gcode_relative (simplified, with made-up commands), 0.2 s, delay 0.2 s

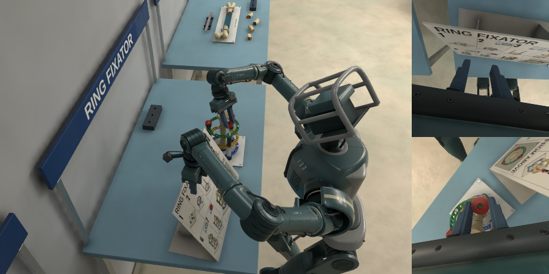R 405 -221 230, -29 21 -94, 57 82 0, 29. L 462 185 299, 0 0 -100, -16 -99 -1, 36. Base. Camera 270 914 1245, 15 -71 -69, -98 -18 -3

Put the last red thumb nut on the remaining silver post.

T1 G91 G1 X-0.1 Y0.0 Z-5.9 A-0.7 B-0.2 C0.6 S0.3
